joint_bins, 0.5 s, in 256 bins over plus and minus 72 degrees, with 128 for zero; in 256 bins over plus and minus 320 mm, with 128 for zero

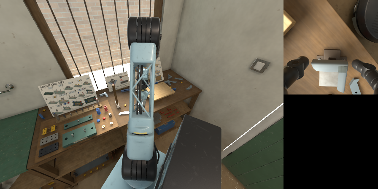R joints 64 31 2 119 -2 30 -163, 313 -497 83, 0 0 -100, -21 98 0, 89, tips 0 -57 176, 30 122 159, 0 55 178, -30 125 157. Torso joints 469. Base. Head -61 42. Camera -20 130 847, 36 -65 -67, -88 -48 0

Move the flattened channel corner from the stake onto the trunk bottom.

128 128 128 128 128 128 128 118 128 133 128 128 127 129 128 125 128 128 128 128 128 128 128 128 128 128
